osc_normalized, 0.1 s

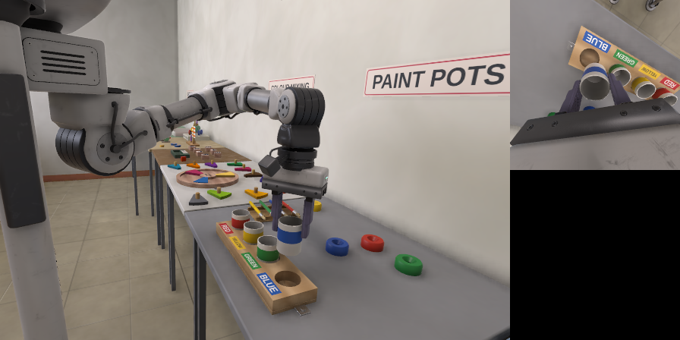R 489 -290 905, 0 0 -100, -36 93 0, 47. Base. Camera 97 -594 1130, 67 70 -23, 73 -68 5

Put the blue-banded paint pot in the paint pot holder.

[-0.002, -0.008, -0.047, 0.000, 0.000, 0.000, 0.19, 0.000, 0.000, 0.000]
